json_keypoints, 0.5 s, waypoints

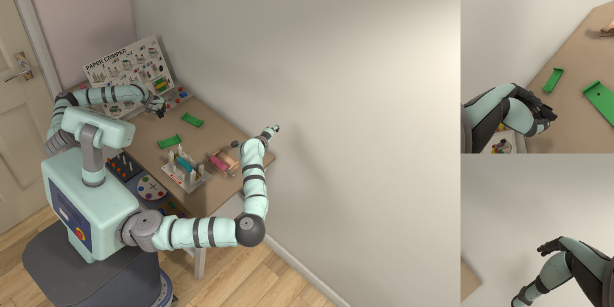R 647 -238 313, 47 7 -88, 87 13 48, 81, tips 13 -10 103, 18 89 104, 3 90 105. L 562 307 106, 1 0 -100, -100 6 -1, 15, tips 13 -25 104, 20 -52 105, 5 -53 105. Base. Camera -184 -692 1363, 50 38 -78, 68 -72 9
{"right": {"points": [590.7, -247.1, 418.7, 603.8, -244.9, 289.2, 691.1, -231.8, 337.4], "thumb": [12.6, -10.4, 103.3], "index": [17.8, 89.0, 104.3], "middle": [3.4, 89.6, 105.3]}, "left": {"points": [561.5, 306.5, 226.2, 544.7, 307.5, 106.1, 579.6, 305.6, 106.3], "thumb": [13.1, -25.0, 103.8], "index": [20.0, -52.5, 105.1], "middle": [4.9, -52.5, 104.7]}, "base": [0.0, 0.0, 0.000]}

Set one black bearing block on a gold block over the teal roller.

{"right": {"points": [590.7, -247.2, 418.6, 603.9, -245.0, 289.2, 691.2, -231.9, 337.4]}, "left": {"points": [530.3, 234.7, 242.5, 522.5, 240.1, 122.4, 539.3, 228.1, 122.5], "thumb": [13.9, -36.5, 100.2], "index": [19.0, -45.7, 103.1], "middle": [5.4, -47.3, 102.1]}}
